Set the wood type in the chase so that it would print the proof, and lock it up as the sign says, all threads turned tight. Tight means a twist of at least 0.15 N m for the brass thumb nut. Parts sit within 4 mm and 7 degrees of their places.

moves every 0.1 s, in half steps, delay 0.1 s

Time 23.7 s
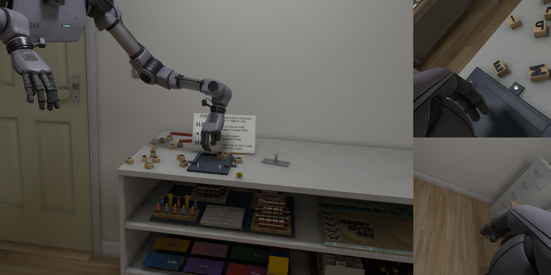C515 R390553520500600500577500436096t515488623i526605624m505606625r484606622l460602603e303549535 L505621665510598519544479587039t515480624i523426625m505426625r489460566l473463559e439550697

hold
L493504509498498501500
L483508522496498501500
L464506546493496503500
L449502563490492506500
L436500583488490507500
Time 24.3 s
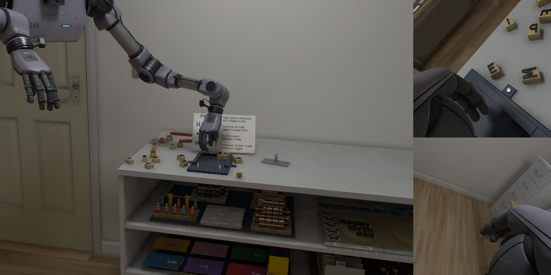C515 R390553520500600500577500436096t515488623i526605624m505606625r484606622l460602603e303549535 L501622670509598516543482588039t515480624i523426625m505426625r489460566l473463559e436549704

L428500590485490506500
L423500594483490507500
L425500594481488507500
L424500596481488507500
L424500596483488507500
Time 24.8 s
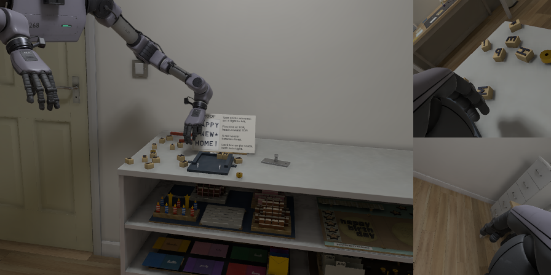C515 R389553521500600500577500436096t515488623i526605624m505606625r484606622l460602603e303549534 L482622692502600504535495594039t515480624i523426625m505426625r489460566l473463559e429529735

L425500595483490507500
L424500596483490507500
L425500594483488507500
L425500594483488507500
L430508585484490504500
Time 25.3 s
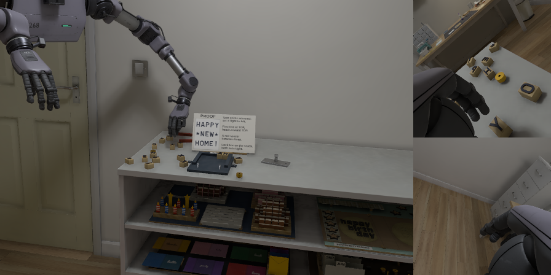C515 R390553521500600500577500436096t515488623i526605624m505606625r484606622l460602603e303549535 L462622716498599489525511596039t515480624i523426625m505426625r489460566l473463559e429510745

L440518573486492503500
L458522551491494504500
L474522532494496502500
L490514513
L495506504
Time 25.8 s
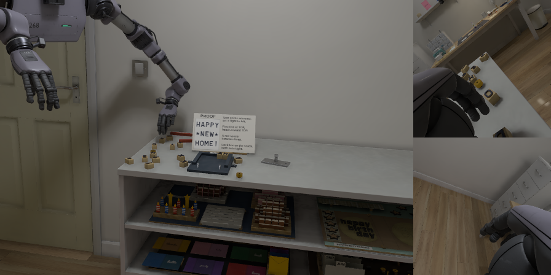C515 R389553521500600500577500436096t515488623i526605624m505606625r484606622l460602603e303549535 L449626733497598478518522596039t515480624i523426625m505426625r489460566l473463559e421518746

hold
hold
L501504497499500503500
L501508497
L499516498
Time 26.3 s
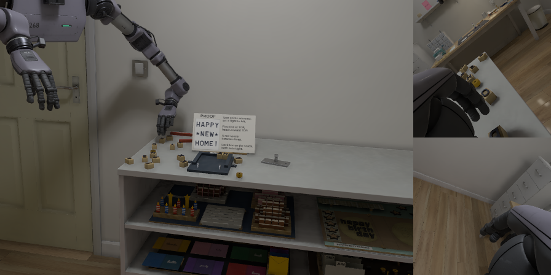C515 R389553521500600500577500436096t515488623i526605624m505606625r484606622l460602603e303549535 L448627733496597478518523596039t515480624i523426625m505426625r489460566l473463559e420519746

L499522498
L499526498
L500526500t500498500i500502500m500501500
L500520500t500495500i499505500m500505500
L500512500i500505500
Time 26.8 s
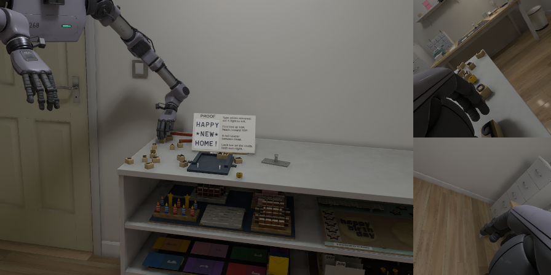C515 R389553521500600500577500436096t515488623i526605624m505606625r484606622l460602603e303550535 L448633733495597477517523596038t515480624i523426625m505426625r489460566l473463559e419527742

Lt500496500i499505500m500505500
Lt500496500i499506500m500505500
Lt500501500i500501500m500502500
Lt500496499i500502499
L502500499t501491498i500504499m500502499r500500497l500500498
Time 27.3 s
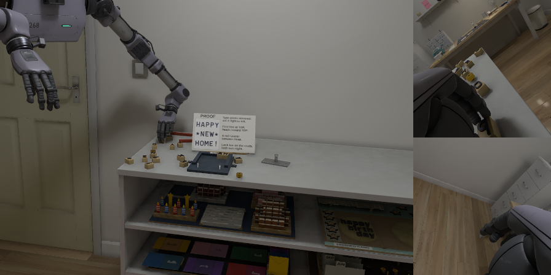C515 R390553521500600500577500436096t515488623i526605624m505606625r484606622l460602603e303549535 L448634733495597478517523596029t515476625i522432626m505432626r489460566l473463559e419529740

L512492491502500499500
L526480479502496499500t501491498i500505499m500504498r500500497l500500497
L549460462504490499500r500500497
L567446442506486500500m500504499l500500498
L581434421508484499500r500500497l500500498
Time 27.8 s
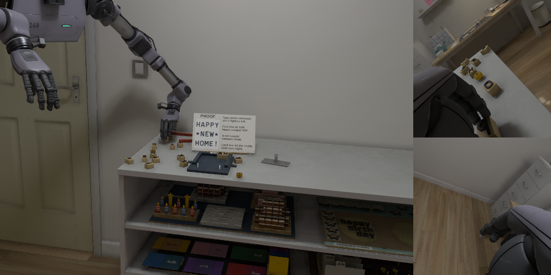C515 R389553521500600500577500436096t515488623i526605624m505606625r484606622l460602603e303549535 L453630729497598479514521597027t515475624i522433626m505432625r489460562l473463556e421523743

L579438409506480500500
L572454399506480500500r500499497l500499498
L565472396508480499500
L555488393508480499500
L548496391509478501500r500499499l500499498
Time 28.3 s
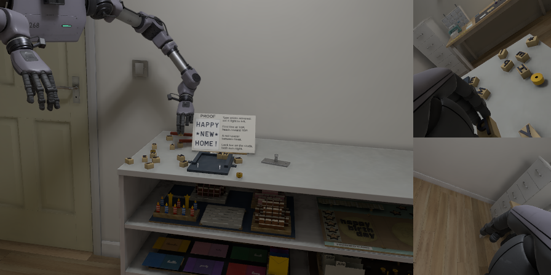C515 R389553521500600500577500436096t515488623i526605624m505606625r484606622l460602603e303550535 L473617705499599487498513599027t515475624i522433625m505432625r488459557l473462553e434505744

L535500396506480500500
L528500401506482498500
L519502405506484500500
L511502397506484500500
L506500395508482499500
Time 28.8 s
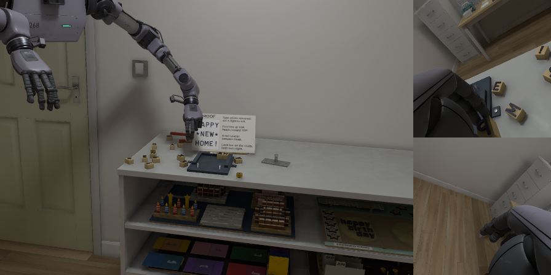C515 R390553521500600500577500436096t515488623i526605624m505606625r484606622l460602603e303550535 L482616679499600494481506598027t515475624i522433625m505432625r488458557l472461551e427520742

L501500392508482499500
L496502401506484500500
L494502425504488500500
L495500453504492500500
L497500482502496499500
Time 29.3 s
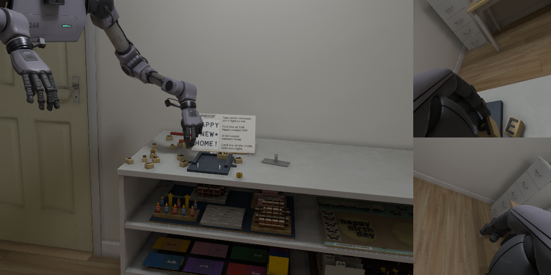C515 R389553520500600500577500436096t515488623i526605624m505606625r484606622l460602603e303550535 L482616653499600499468501595027t515475624i522433625m505432625r488458557l472461551e414548725

L500500494
hold
hold
B501500501
B508497507
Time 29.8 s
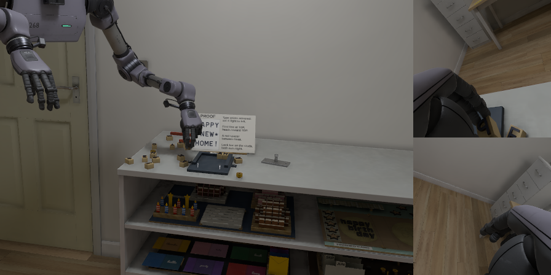C515 R389553521500600500577500436096t515488623i526605624m505606625r484606622l460602603e303549535 L481616651499600500466500594027t515475624i522433625m505432625r488458557l472461551e412551722

B521492519
B535486533
B547482544
B554480550
B557479552
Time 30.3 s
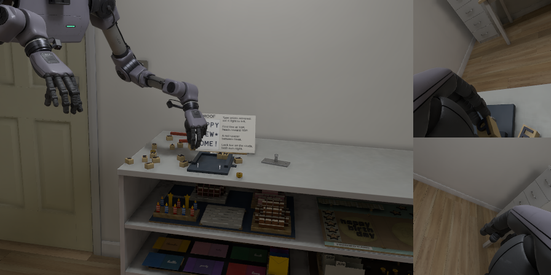C515 R409553511500600500583500444096t515488623i526605624m505606625r484606622l460602603e318550519 L488616650499600500457500590027t515475624i522433625m505432625r488458557l472461551e412550716

B554480549
B544483541
B533488532
B519493519
hold
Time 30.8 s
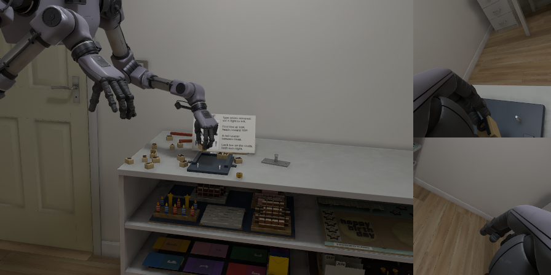C515 R442553500500600500591500458096t515488623i526605624m505606625r484606622l460602603e353550493 L498616650500600499444500583027t515475624i522433625m505432625r488458557l472461551e413550702

hold
hold
hold
hold
L500512502500492500500
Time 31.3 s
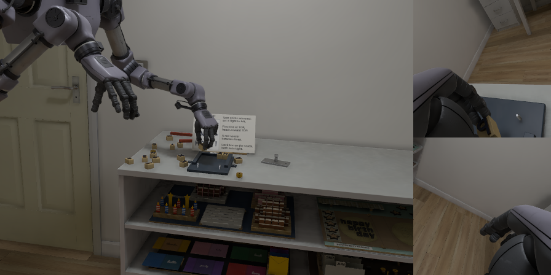C515 R442553501500600500591500458096t515488623i526605624m505606625r484606622l460602603e354549492 L498616650500600500443500582027t515475624i522433625m505432625r488458557l472461551e413551701

L503524506498480498500
L505530511498464496500
L508528517498448496500
L510516521495432494500
L511508523495422492500
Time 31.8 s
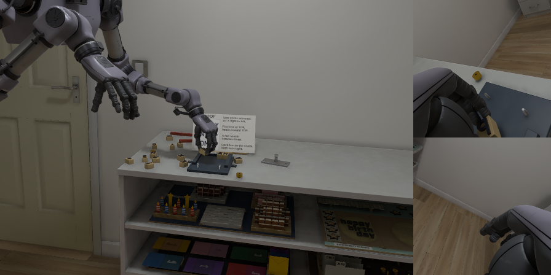C515 R442553501500600500591500458096t515488623i526605624m505606625r484606622l460602603e355549492 L499622653502600498421503562027t515475624i522433625m505432625r488458557l472461551e407554697

L511500525497420492500
L513500523499420492500
L513500523501418490500
L513500523503416490500
L513500523503418492500
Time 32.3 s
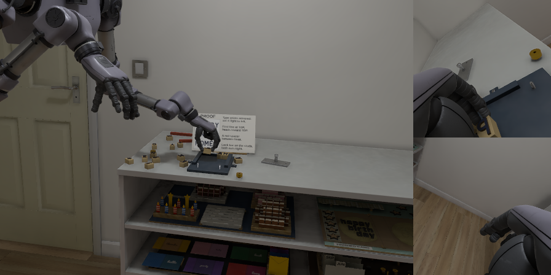C515 R442553501500600500591500458096t515488623i526605624m505606625r484606622l460602603e355549492 L502622659510600500401510493027t515475624i522433625m505432625r488458557l472461551e397561685

L515498523503418492500
L515498523505416491500
L515500523507418493500
L517500522508418495500
L517500522508420495500
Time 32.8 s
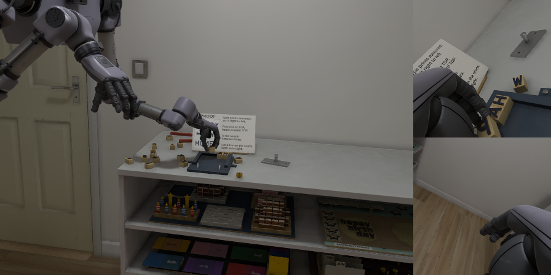C515 R442553501500600500591500458096t515488623i526605624m505606625r484606622l460602603e355550492 L506623666512599511431517429027t515475624i522433625m505432625r488458557l472461551e403567667

L516506520508426495500
L512516519508436497500
L509522513506452499500
L507520507504470502500
L500514504
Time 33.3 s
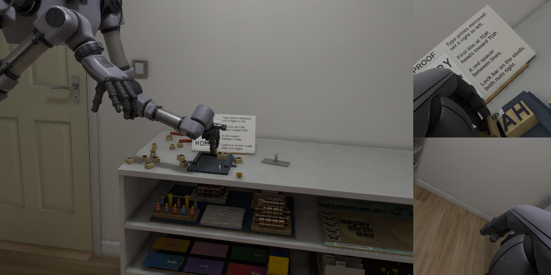C515 R442553501500600500591500458096t515488623i526605624m505606625r484606622l460602603e355550492 L509626671506597522480522405027t515475624i522433625m505432625r488458557l472461551e422567654

hold
L500500500500500500500
hold
hold
L500504502498500500500
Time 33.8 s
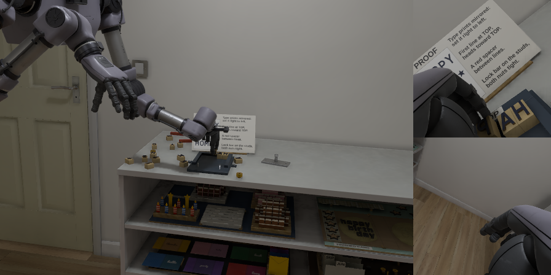C515 R442553501500600500591500458096t515488623i526605624m505606625r484606622l460602603e355549492 L509627671504597523483523404027t515475624i522433625m505432625r488458557l472461551e425567652

L502508504
L502514504498500498500
L502516502
L500514502
L504508504
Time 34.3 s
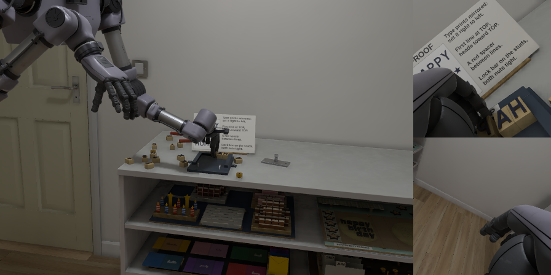C515 R442553501500600500591500458096t515488623i526605624m505606625r484606622l460602603e355549492 L509630672505598521483522404027t515475624i522433625m505432625r488458557l472461551e425566652

L506504503
L506502503t500494499i500504499m500503499r500499499l500499500
L504502502t500498500i500501500m500501500r500499500
Lt501500500i500499500m500499500r500501500l500501500
Lt501500500r500501501l500501500
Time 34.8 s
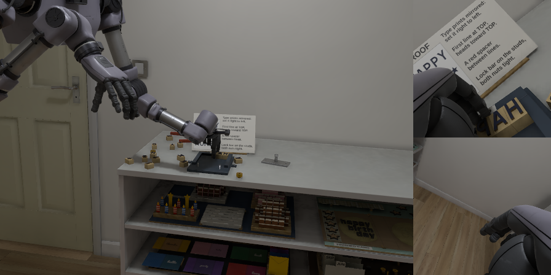C515 R442553501500600500591500458096t515488623i526605624m505606625r484606622l460602603e355549492 L511631672505598521483522404029t514476624i522433626m505432625r488457556l472460551e427566652

Lt501500500i500499500m500499500
Lt500501500i500498500m500498500
L500500500t500502500i500497500m500497500
hold
Li500498500l500500501
Lm500499500r500501504l500501504
Li500499500r500502506l500501505
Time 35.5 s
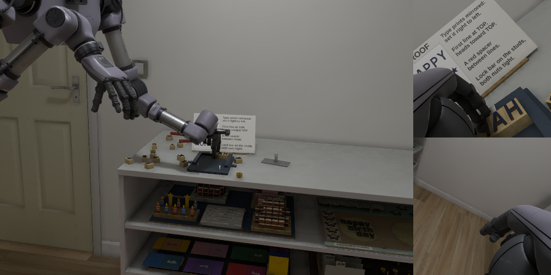C515 R442553501500600500591500458096t515488623i526605624m505606625r484606622l460602603e355549492 L511631672505598521483522404035t515478624i523428626m505429625r488458557l473461552e427566652

Lr500502506l500501505
Lr500500505l500500504
Lr500500503l500500503
hold
L500498500r500500501
L500492500
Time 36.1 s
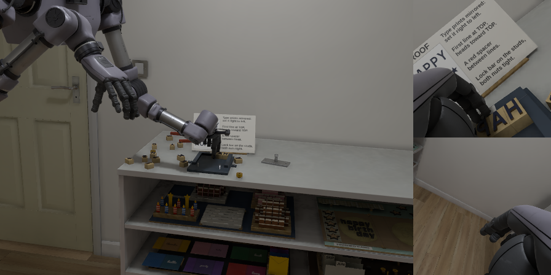C515 R442553501500600500591500458096t515488623i526605624m505606625r484606622l460602603e355549492 L511631672505598521483522404036t515479624i523428626m505428625r489460565l473462559e427566652

L498484500
L488470497498506502500
L473458495494514503500t500501500i500499500m500498500
L447464492488526503500t500502500i500498500
L424478486485536506500
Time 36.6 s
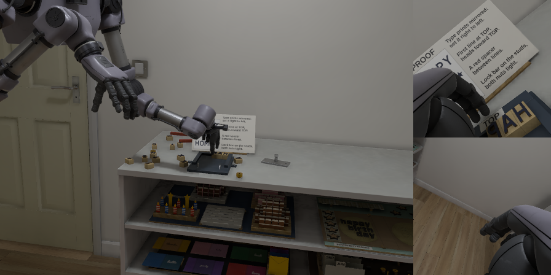C515 R442553501500600500591500458096t515488623i526605624m505606625r484606622l460602603e355549492 L508625671505598519478520404036t515479624i523428626m505427625r489460566l473462559e422567655

L401490481483546508500
L391496478481552510500
L387500476479556514500
L385502477480558516500
L388502474482558518500
